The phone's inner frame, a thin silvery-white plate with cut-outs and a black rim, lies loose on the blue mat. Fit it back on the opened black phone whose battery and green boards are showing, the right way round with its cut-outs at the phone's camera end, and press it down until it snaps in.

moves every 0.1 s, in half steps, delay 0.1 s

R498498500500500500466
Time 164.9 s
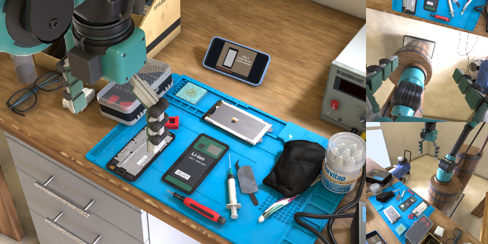C546 R477644387500600500582500443116

R499504508
R501512520
R501524541
R500538561
R500550573
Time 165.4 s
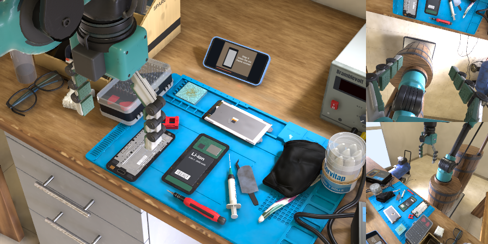C546 R477648394500600500582500443096

R500558577
R502564577
R502568575
R500570573
R501570571
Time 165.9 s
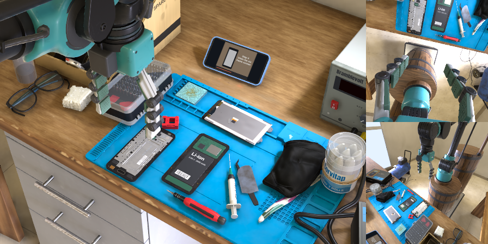C546 R478666415500600499582500443082

R501572567
R502574565
R500578563
R501580559
R501580555
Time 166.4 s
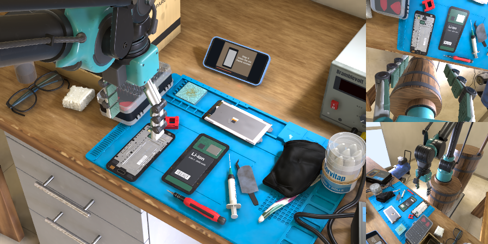C546 R478688433500600500582500443082

R500580549
R500576538
R499566528
R501550518
R501534508
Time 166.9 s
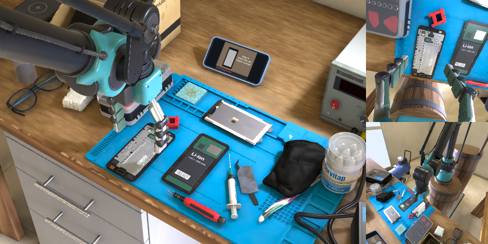C546 R479709444500600500582500443082

R500516502
R498504500
hold
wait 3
R500496498
R500494498
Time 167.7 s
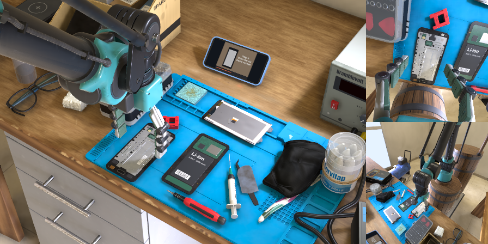C546 R479713445500600500582500443082

hold
hold
R498500500
R498508500
R500516500
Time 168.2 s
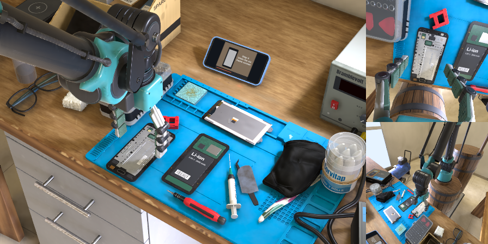C546 R479713445500600500582500443082

R500518500
R500516500
R498512498
R498508498
hold
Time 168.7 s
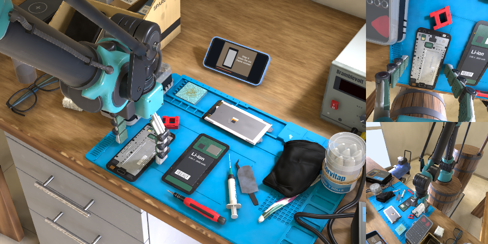C546 R479718445500600500582500443082

hold
hold
R500498500500500498477
hold
hold
hold
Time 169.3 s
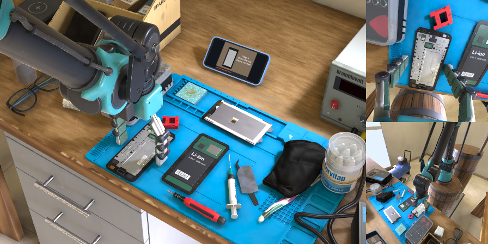C546 R479718445501600500582500443082

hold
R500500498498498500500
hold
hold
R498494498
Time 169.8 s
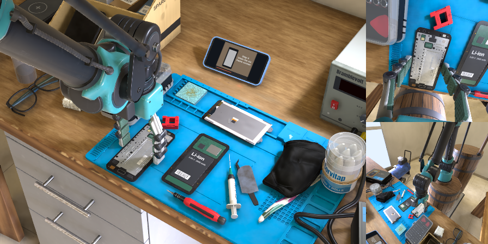C546 R479718445500600500583500444068

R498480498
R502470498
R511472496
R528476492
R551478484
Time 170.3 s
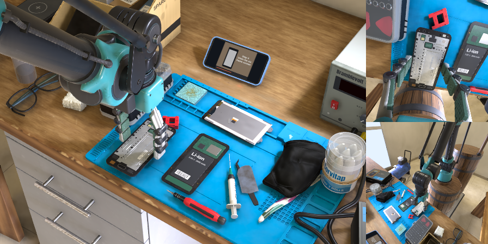C546 R480713445500600499583499444068

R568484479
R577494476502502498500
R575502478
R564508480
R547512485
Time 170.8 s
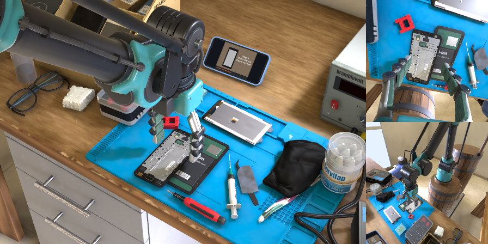C546 R498711439500600501582501443069

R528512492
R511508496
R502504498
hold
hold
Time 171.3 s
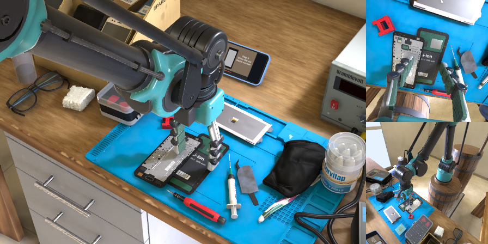C546 R505714437500600501582500443059

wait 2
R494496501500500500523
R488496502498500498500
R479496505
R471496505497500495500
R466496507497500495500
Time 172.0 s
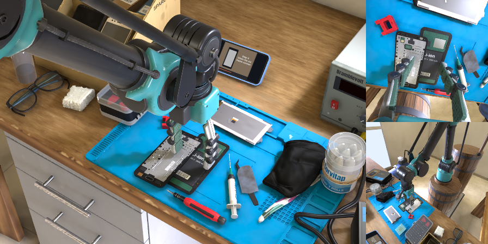C546 R503714438502600500582499443059

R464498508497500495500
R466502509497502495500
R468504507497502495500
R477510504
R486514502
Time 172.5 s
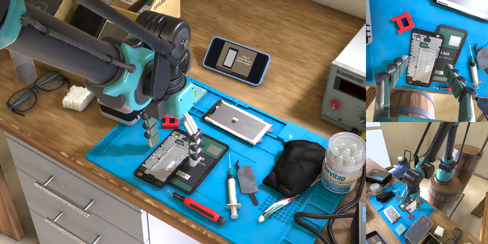C546 R494714440506600496582492443082

R494512501
R498508500
hold
hold
hold
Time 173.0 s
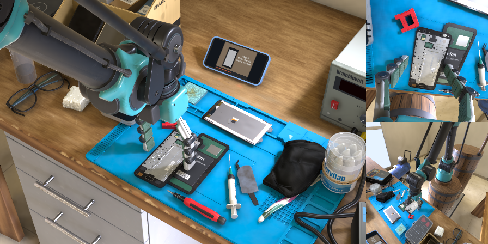C546 R492718441506600496582492443082

R500498500500500500477
hold
hold
hold
hold
hold
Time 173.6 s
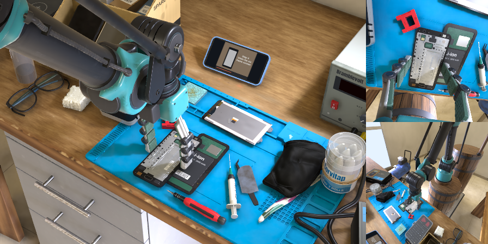C546 R492717441506600496582493443069

hold
hold
R498496498
R498490498
R500484498
R504482499
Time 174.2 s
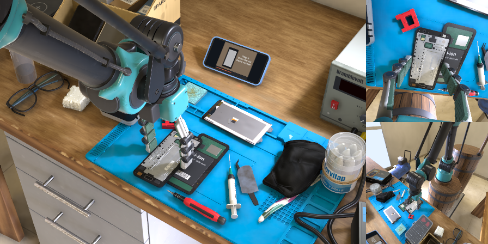C546 R492716441506600496582492443068

R513484496502498502500
R524486492503498505500
R534488489503500505500
R538492490503500505500
R536498490503500505500
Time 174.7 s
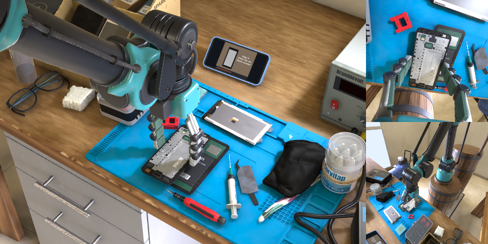C546 R497713439504600498582496443068

R530502491503500505500
R523502494
R515502494
R507500497500500500500
hold
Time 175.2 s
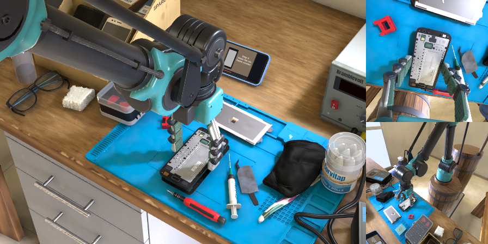C546 R505714437500600500582500443068

hold
hold
R500504500
R500510500
R500510500
R498508500
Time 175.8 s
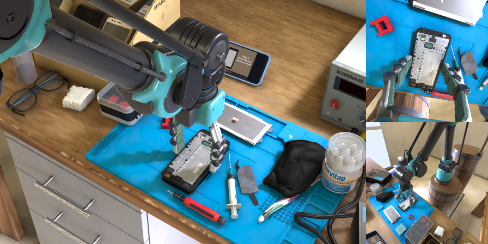C546 R505715438500600500582500443068

R498508500
R498506500
R500508498
R498510500
R498512500
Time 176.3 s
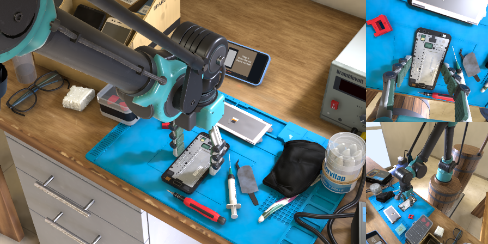C546 R505717437500600500582500443068

R498512500
hold
hold
R498506500
R498500500
R498492500
R498486500
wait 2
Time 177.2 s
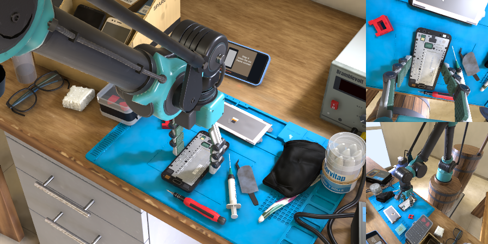C546 R505716438500600500582500443068

R500496498
hold
hold
R498496500
hold
R498496500
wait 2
R498504500
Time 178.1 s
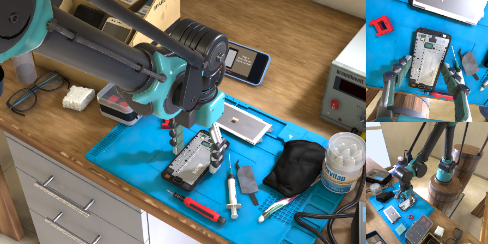C546 R505716437500600500582500443068

R498510500
R498506500
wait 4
R500500500
hold
hold
R500500500500500498514
hold
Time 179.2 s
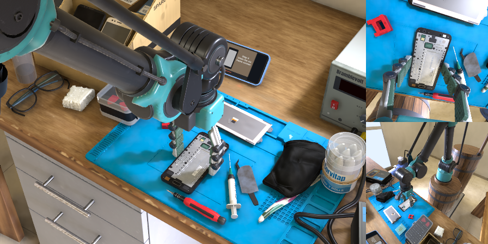C546 R505717438500600500582500443068

hold
hold
hold
hold
R498488498
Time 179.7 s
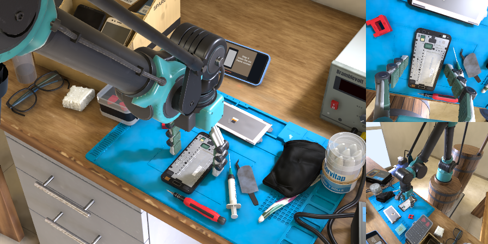C546 R505718438501600500582499443082

R498472498
R495450493
R488426486
R480412474
R472410463
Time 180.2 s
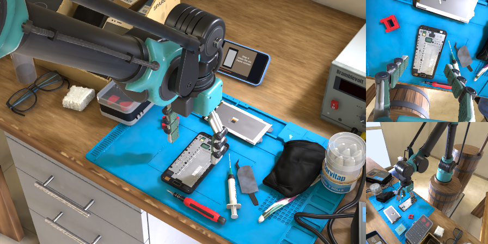C546 R504705436501600500582499443082

R467420456
R465434454
R470452461
R478470472
R486484484
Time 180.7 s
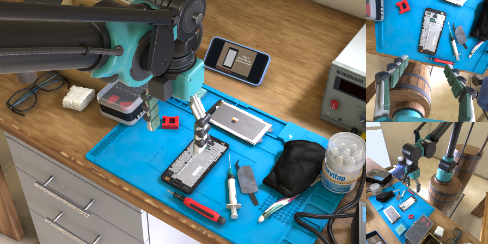C546 R496687425501600500582499443082

hold
hold
hold
hold
hold
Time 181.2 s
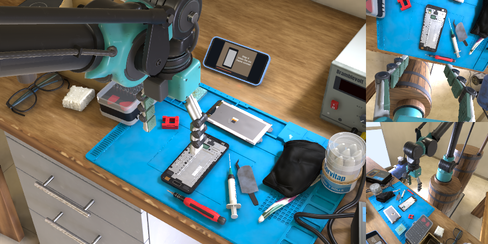C546 R495686424501600500582499443082

hold
hold
hold
hold
hold
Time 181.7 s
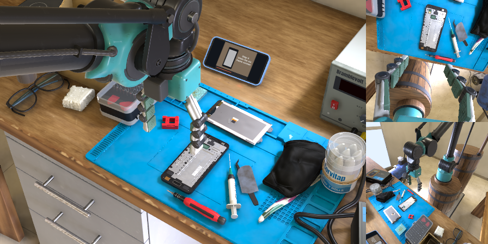C546 R495686424501600500582499443082

done
